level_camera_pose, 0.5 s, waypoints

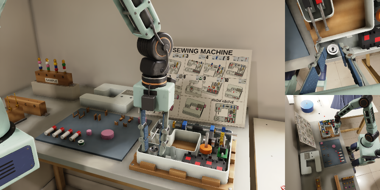R 24 380 570, -1 100 -1, 93 1 -37, 38. Base. Camera 449, -1 37 93, 100 2 0
R506595392499600499593501463038 B500500500

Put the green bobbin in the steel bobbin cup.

R506591393499600499593501463038
